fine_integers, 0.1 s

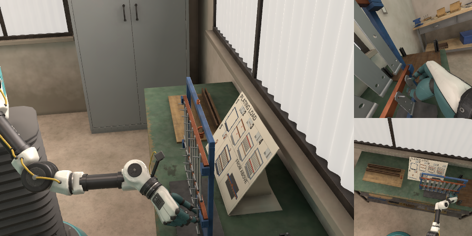R 561 -687 908, 80 -25 -54, -29 -96 1, 10, tips 15 29 125, 16 63 126, 6 43 68, -10 41 60, -22 40 54. Base. Camera 233 -1393 1681, 32 81 -49, 92 -38 -3
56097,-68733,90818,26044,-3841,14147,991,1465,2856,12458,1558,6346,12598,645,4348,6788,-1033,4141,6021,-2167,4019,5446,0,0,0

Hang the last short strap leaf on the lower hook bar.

57030,-68921,90570,26045,-3843,14165,0,1521,3350,12362,1584,5847,12460,636,4345,6774,-1049,4159,6001,-2134,4017,5440,2,2,0
